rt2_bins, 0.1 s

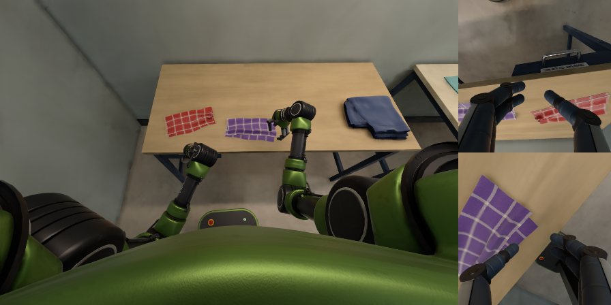R 539 -287 913, -4 -1 -100, -80 -60 4, 50, tips 0 -34 145, 12 33 147, -12 33 146. L 454 111 908, 38 -10 -92, 32 95 3, 30, tips 0 24 145, 12 -23 147, -12 -23 147. Base. Camera 94 -6 1661, 42 -3 -91, -8 -100 0

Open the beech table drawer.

0 131 130 128 128 127 134 154 128 128 128 128 128 128 128 128 128 124 133 126 122 125 139 194 128 128 128 128 128 128 128 128 128 128 128 128
